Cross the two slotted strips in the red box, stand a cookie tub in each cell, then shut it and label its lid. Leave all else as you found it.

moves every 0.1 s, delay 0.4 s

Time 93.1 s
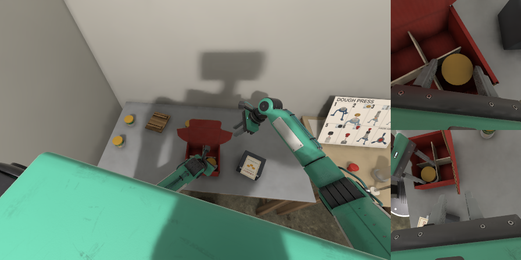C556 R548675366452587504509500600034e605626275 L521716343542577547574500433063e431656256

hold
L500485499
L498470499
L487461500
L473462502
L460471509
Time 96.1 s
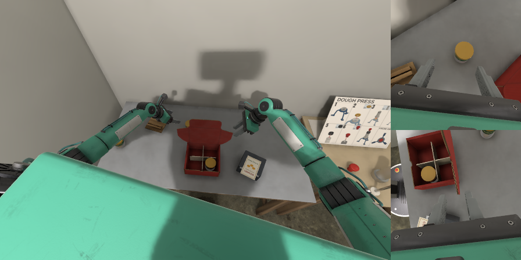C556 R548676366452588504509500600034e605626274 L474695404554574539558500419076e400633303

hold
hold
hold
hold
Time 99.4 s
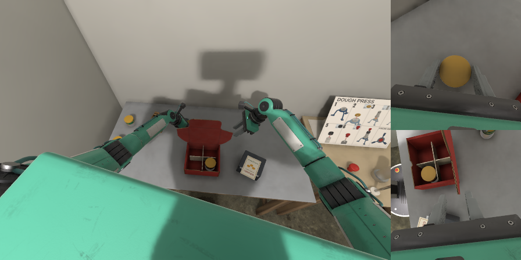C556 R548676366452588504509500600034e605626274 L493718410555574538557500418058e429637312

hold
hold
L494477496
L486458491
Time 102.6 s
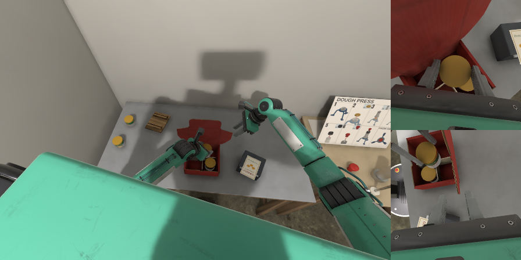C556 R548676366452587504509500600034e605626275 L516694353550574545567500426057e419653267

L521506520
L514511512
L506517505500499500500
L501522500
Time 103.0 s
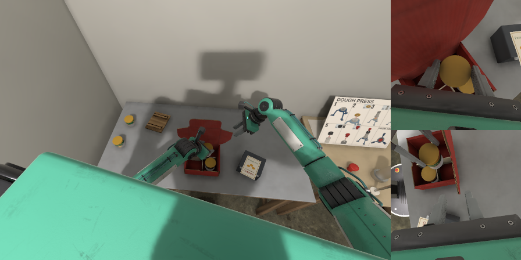C556 R548675366452588504509500600034e605626275 L519694356550574545567500426057e420653268

L499528498
L499532498
L499530499
L499523499
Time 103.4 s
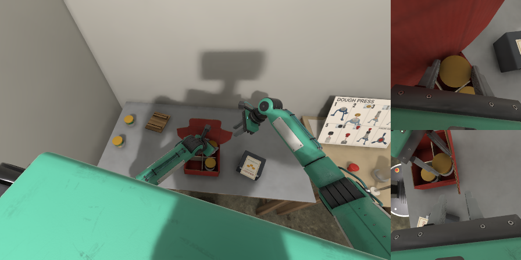C556 R548676366452587504509500600034e604626274 L524701361549574545568500426057e428654273

L500514499
L500508498500500500510
L500503499500500500505
hold
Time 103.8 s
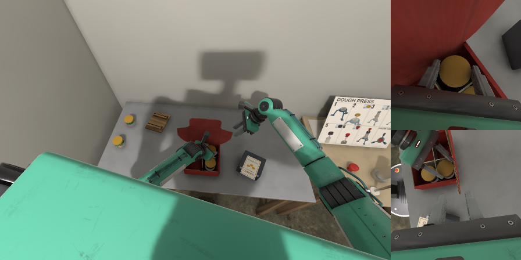C556 R548676366452587504509500600034e604626275 L523713361549574545568500426057e430654273

hold
hold
hold
hold
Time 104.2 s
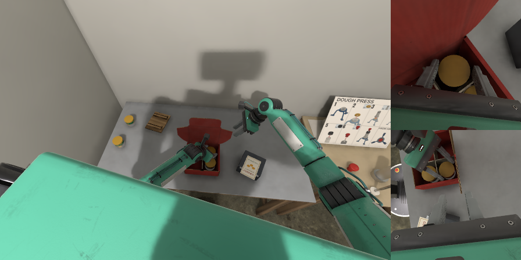C556 R548675366452587504509500600034e605626275 L523717361549574545568500426062e431654273

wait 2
L499485499
L497469498
L486461494
L473462489499499499500e473498488
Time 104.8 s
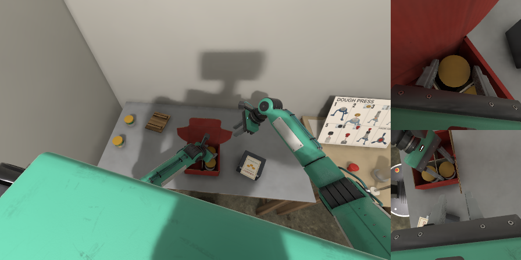C556 R548676366452587504509500600034e604626275 L524717361549574545568500426062e431654273

L458471488498497498500
L448482488497496498500
L444488489497496498500
L444488489497496498500
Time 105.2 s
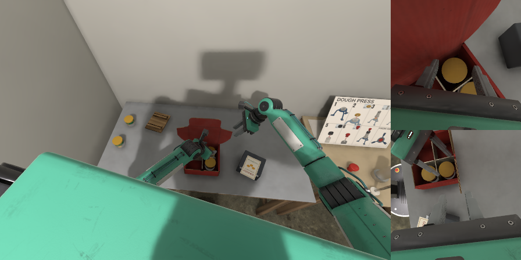C556 R548676366452587504509500600034e604626275 L519705359549574545568500427062e427654272

L444488489497496498500
L444489490497495498514
L444489491497495497500
L444490492496494497500
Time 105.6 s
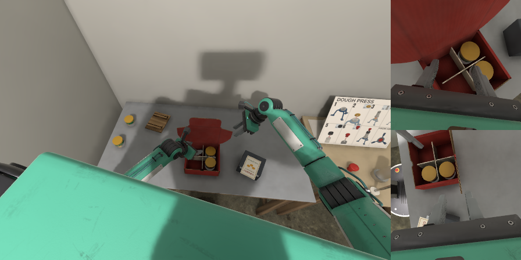C556 R548676366452587504509500600034e605626275 L499697355549575545572495430062e410651265

L443492495494493498500
L443495498493492498500
L442497502491490499500
L442499505490488500500
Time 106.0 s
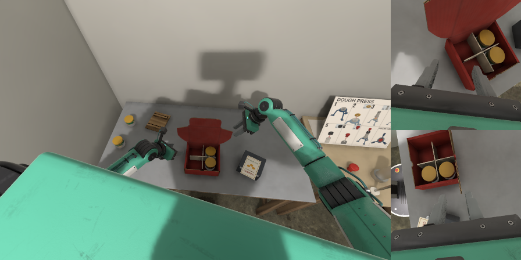C556 R548676366452587504509500600034e605626275 L475692351549575544576489436062e390642258

L442501508488486503500
L442503510487484505500
L442504512487481509500e495494508
L442506513488479512500e501501510
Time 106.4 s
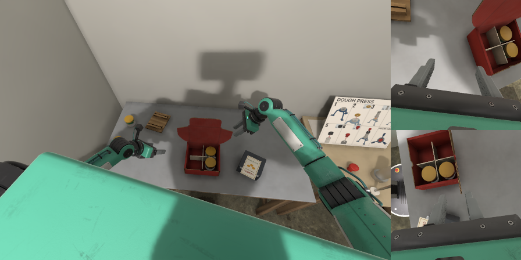C556 R548676366452588504509500600034e605626275 L451690351545579541583480448076e373629255

L445506514491476515500
L448506514495473516500
L454505512500471515500
L459504511504471514500
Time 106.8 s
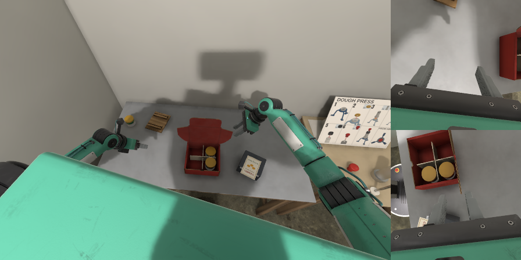C556 R548676366452588504509500600034e605626275 L426692356528590535595481474076e367623257

L466503510508471512500
L472502510512471510500
L481501511514472508500
L487503513515472507500
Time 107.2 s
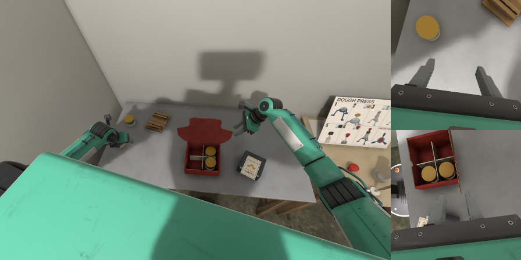C556 R548675366452588504509500600034e605626275 L405695362495594534599500514076e370626259

L490512516514476505500
L491521516512481504500
L495516510507490503500
L500505503503497501500
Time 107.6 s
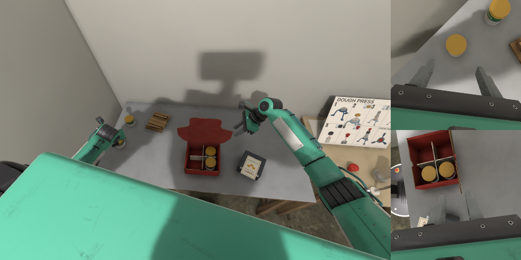C556 R548675366452588504509500600034e605626275 L393696368468585541584506553076e381636257

hold
hold
hold
hold
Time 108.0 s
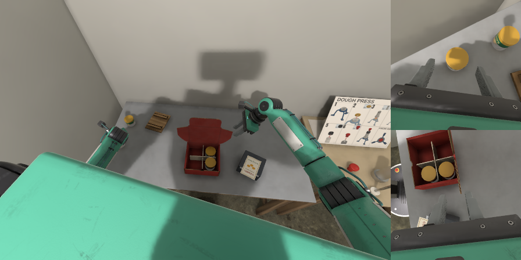C556 R548676366452588504509500600034e605626274 L389702373455578543570501571076e394644259

L502499500
L502499500
hold
hold
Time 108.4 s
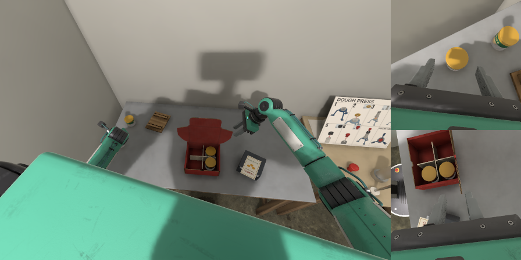C556 R548675366452588504509500600034e605626275 L390702373455578544570500571076e394644259

L493515508501500500504
L486531518
L486534518500500501500
L490526513
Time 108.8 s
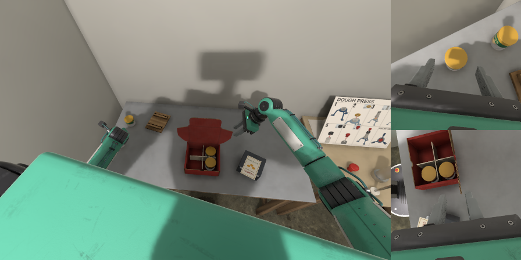C556 R548675366452588504509500600034e605626275 L390702373455578544570500571076e394644260

L494515506
L498505502
L500501499
hold
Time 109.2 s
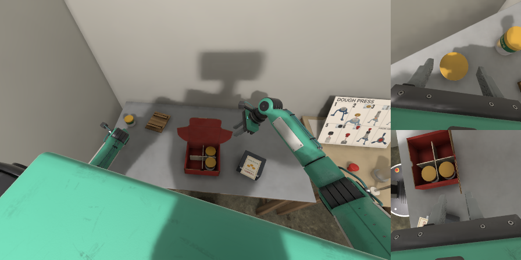C556 R548676366452588504509500600034e605626275 L385714380455577544570501571080e398645266

hold
L501498500500500500496
hold
L500498499500500500496
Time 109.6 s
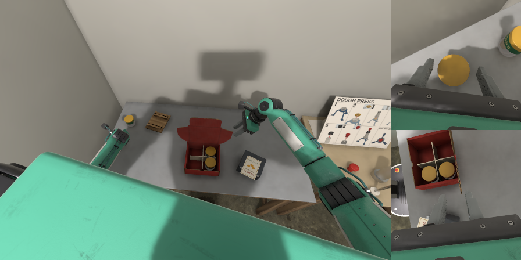C556 R548675366452588504509500600034e605626275 L384717381455577544570500571080e399646269

hold
L500499498501500500496
hold
L501499499500500500496
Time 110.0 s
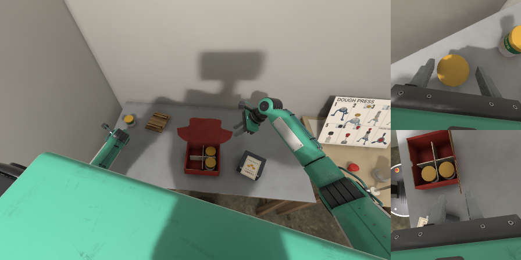C556 R548675366452588504509500600034e605626275 L384717381455577544570501571072e399646269

hold
L501498499500500500496
hold
L500498499500500500496
